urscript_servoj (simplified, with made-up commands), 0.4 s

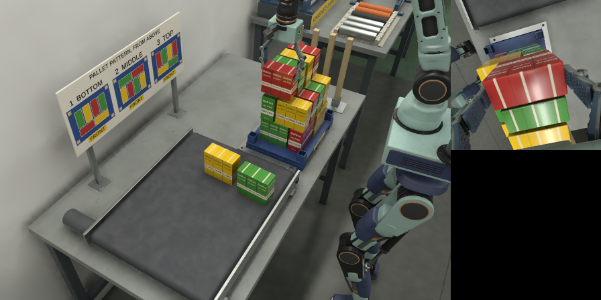R joints -1 17 -1 101 0 62 -82, 491 5 288, 0 0 -100, 99 -13 0, 114. Torso joints 424. Base. Camera 174 1191 1065, 29 -66 -69, -91 -41 0
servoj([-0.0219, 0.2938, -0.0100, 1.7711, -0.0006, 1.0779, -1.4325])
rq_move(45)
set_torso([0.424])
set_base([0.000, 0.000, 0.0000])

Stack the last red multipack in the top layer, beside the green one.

servoj([-0.0042, 0.3107, -0.0112, 1.7945, 0.0115, 1.0408, -1.4585])
rq_move(26)
